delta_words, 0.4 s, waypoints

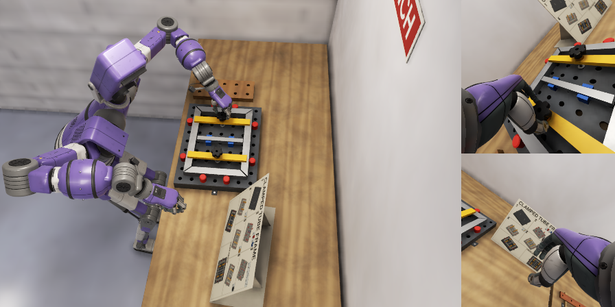R -229 1203 621, 0 100 0, 99 0 -10, 40, tips 15 19 124, 24 75 126, 7 75 126, -10 41 66. L -74 1411 1191, -1 100 0, -81 -1 58, 27, tips 15 -17 124, 15 -76 125, 7 -43 73, -10 -41 65. Base. Camera 1529, -2 82 57, 100 2 0

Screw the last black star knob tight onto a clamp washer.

R right 0 tipaway 0 open 1t500500500m500500500r500500500 L right 0 cw 6 close 17t502470493i504530492m500500495r500500496 B501500500
